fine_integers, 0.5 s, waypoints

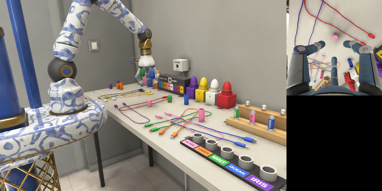R 483 35 135, 1 0 -100, 100 -2 1, 56, tips 0 -36 146, 31 18 147, -31 18 146. Base. Camera -71 -895 360, 47 84 -26, 86 -50 -7
48306,3531,13544,22464,21915,78,5562,0,-3564,14637,3109,1794,14687,-3110,1793,14647,0,0,0

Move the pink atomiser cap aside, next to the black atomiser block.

48447,4186,6209,22373,22018,64,5574,0,-3562,14642,3168,1818,14708,-3171,1818,14668,1,-16,0
